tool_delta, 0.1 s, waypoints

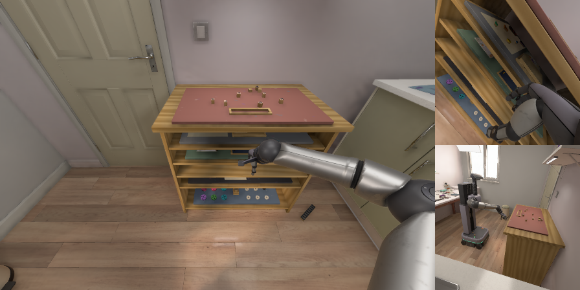R 143 486 437, 0 100 0, -3 0 100, 39, tips 13 4 104, 13 74 106, 5 37 62, -8 33 55. Base. Head 0 40. Camera 1210, 0 64 76, 100 0 0

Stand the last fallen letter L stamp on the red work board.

R488489522502501490501t500500501i500500500m500500500r500500500 B500500500 E500500
